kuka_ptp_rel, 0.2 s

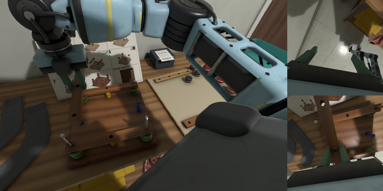R joints 131 19 -89 81 -81 96 86, 558 -78 186, 0 0 -100, -41 -91 0, 28. L joints -17 72 70 118 89 -115 12, 303 548 156, 0 0 -100, 0 -100 0, 110. Torso joints 366. Base. Head -39 47. Camera 191 -49 467, 53 -43 -73, -63 -78 0

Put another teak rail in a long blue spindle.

R: PTP_REL {A1 -0.17, A2 -0.83, A3 -0.19, A4 -0.92, A5 -0.24, A6 -0.14, A7 0.14}
R: GRIP(0.4)
L: PTP_REL {A1 -0.02, A2 -0.02, A3 -0.03, A4 -0.10, A5 -0.04, A6 0.04, A7 -0.12}
